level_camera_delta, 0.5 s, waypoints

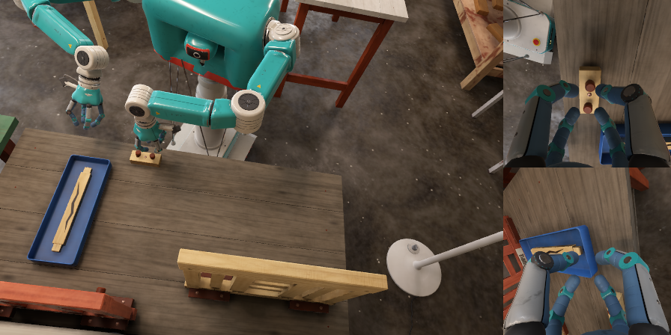R -417 902 619, -22 82 -53, 87 40 27, 32, tips 0 -23 123, 23 0 123, 0 22 123, -22 0 123. L -201 924 567, 1 100 -2, 65 -3 -76, 32, tips 0 23 123, 22 0 123, 0 -22 123, -22 0 123. Base. Camera 1026, 12 87 48, 99 -14 0

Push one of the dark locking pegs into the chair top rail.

R501500499500500500501t500500500i500500500m500500500r500500500 L501500500500500500501t500500500i500500500m500499500r499500500 B501501488
